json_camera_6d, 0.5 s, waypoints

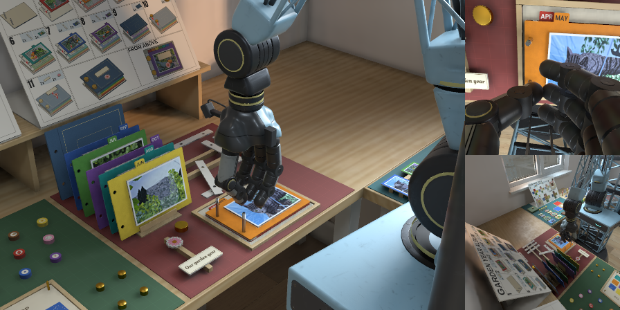R 23 67 1206, 0 87 50, 70 -36 62, 0, tips 0 -11 175, 30 5 177, 0 9 178, -30 6 177. Camera 747, 0 -86 -50
{"arm": {"position": [0.023, 0.067, 1.206], "rotation": [-0.710, -0.353, 0.609, 0.704, -0.356, 0.615], "gripper": 0.000, "thumb": [0.000, -0.011, 0.175], "index": [0.030, 0.005, 0.177], "middle": [0.000, 0.009, 0.178], "ring": [-0.030, 0.006, 0.177]}}

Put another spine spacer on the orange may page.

{"arm": {"position": [-0.058, -0.025, 1.341], "rotation": [-0.741, -0.337, 0.580, 0.671, -0.372, 0.641], "gripper": 0.017, "thumb": [0.000, -0.021, 0.176], "index": [0.030, 0.018, 0.179], "middle": [0.000, 0.019, 0.178], "ring": [-0.030, 0.018, 0.178]}}
